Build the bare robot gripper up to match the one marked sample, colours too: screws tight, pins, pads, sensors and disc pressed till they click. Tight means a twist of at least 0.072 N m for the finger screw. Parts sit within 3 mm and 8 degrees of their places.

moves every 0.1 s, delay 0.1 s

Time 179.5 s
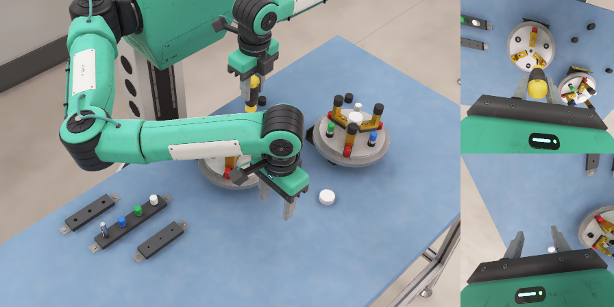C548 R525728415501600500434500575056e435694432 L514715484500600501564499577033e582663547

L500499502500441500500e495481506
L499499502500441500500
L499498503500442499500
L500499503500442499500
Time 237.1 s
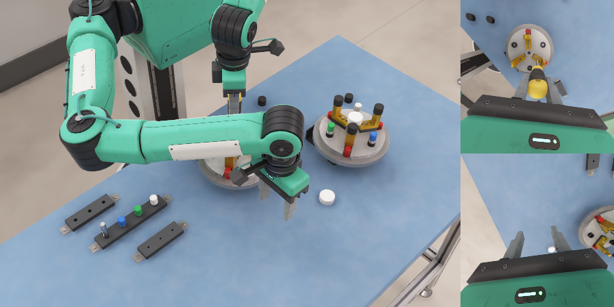C548 R525729414500600500434500575056e436694432 L504716473500600501503501400032e538622551

hold
hold
L500505502500502500500
L500510502500505500500
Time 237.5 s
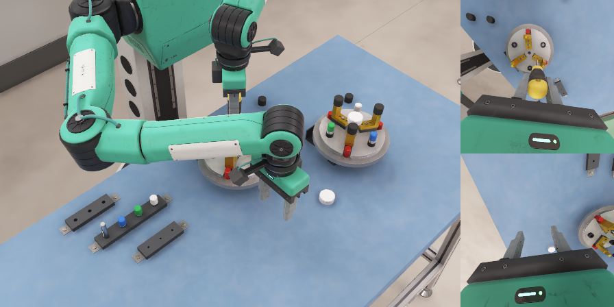C548 R525728415501600500434500575056e436694432 L504717473500600501502501400032e538623550

L500507501499511500500
L500504501499516500500
L500504500500522500500
L500504500500527501500
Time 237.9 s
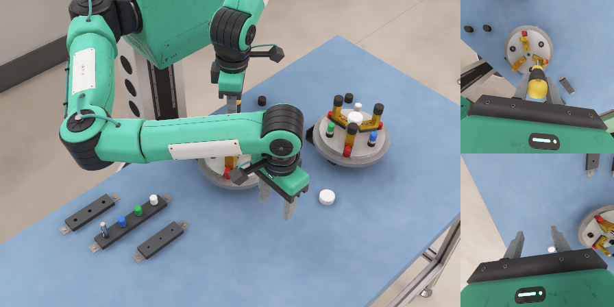C548 R525728415501600500434500575056e436694432 L503718473501600501479502402032e541625549

L500504500500529501500
L500504500499529501500
L500504500499529501500
L500504500499529501500
